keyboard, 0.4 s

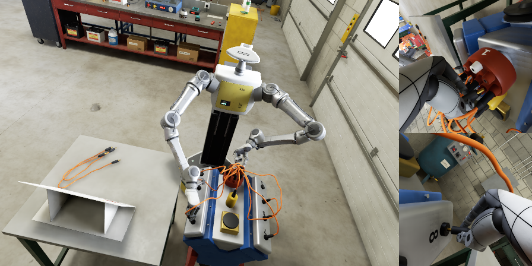R 115 1156 618, -19 87 -46, 31 -39 -87, 2, tips 16 37 134, 18 62 136, 7 49 68, -12 47 60. L 410 1072 928, -5 30 -95, 91 -39 -17, 1, tips 16 -37 134, 17 -61 135, 7 -48 68, -11 -47 60. Base. Camera 1200, 10 66 74, 99 -14 0

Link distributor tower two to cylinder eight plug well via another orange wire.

R> x2 L> a3 r15 w5 x1
